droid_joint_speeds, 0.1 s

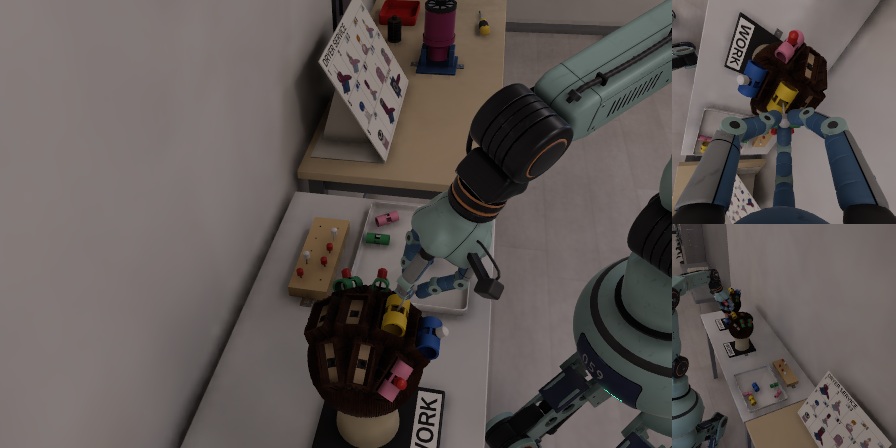R joints -3 -9 99 -17 62 49, 438 -45 306, 30 -24 -92, 71 -59 39, 8, tips 0 -11 146, 11 6 146, -10 6 145. Torso joints 152. Base. Camera 738 389 867, -31 -69 -65, -89 46 -5

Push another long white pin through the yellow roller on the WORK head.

[0.03, 0.08, 0.08, -0.04, -0.14, 0.03, 1.00, 0.000, 0.000, 0.000, 0.000, 0.000, 0.000, 0.000, 0.000, 0.000, 0.000, 0.000, 0.000, 0.00]
